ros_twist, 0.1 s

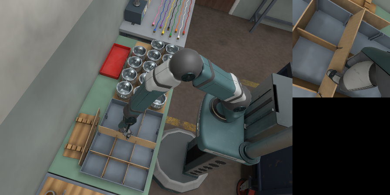R 444 167 87, -54 19 -82, 79 -23 -57, 0, tips 40 51 118, 21 41 116, 5 43 114. Base. Camera 390 491 1069, 3 -51 -86, -96 -27 12

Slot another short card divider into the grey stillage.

twist: {linear: {x: -0.002, y: 0.013, z: -0.016}, angular: {x: 0.00, y: 0.00, z: 0.00}}
gripper: {position: 0.000}
thumb: {thumb_x: 0.000, thumb_y: 0.000, thumb_z: 0.000}
index: {index_x: 0.000, index_y: 0.000, index_z: 0.000}
middle: {middle_x: 0.000, middle_y: 0.000, middle_z: 0.000}
cmd_vel: {linear: {x: 0.000, y: 0.000}, angular: {z: 0.00}}
